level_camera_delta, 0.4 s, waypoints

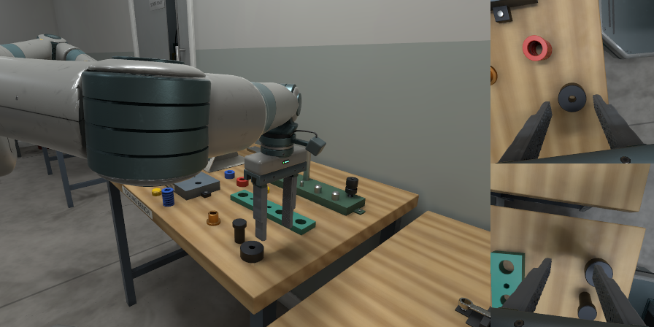R 60 342 573, 0 100 0, -78 0 -63, 66. L -476 342 1135, 0 100 0, -77 0 -63, 66. Base. Camera 399, 0 33 94, 100 0 0

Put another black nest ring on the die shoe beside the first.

R453523479500500500500 L500500500 B500500500
